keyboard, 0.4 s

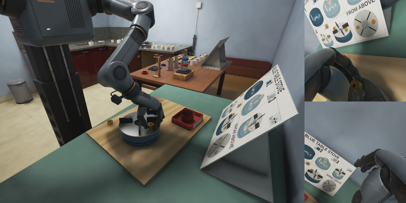R 69 -133 502, 0 100 0, 83 0 -56, 96, tips 17 -13 122, 29 106 123, 6 107 125, -18 107 121. L -8 340 449, 1 100 1, -99 1 -13, 16, tips 17 -30 123, 25 -62 124, 6 -63 124, -13 -40 64. Camera 424, 0 47 88, 100 1 0

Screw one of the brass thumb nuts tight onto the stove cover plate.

L> f1 w1 e51 x15 index 0 1 0 middle 0 1 0 ring 0 0 -3
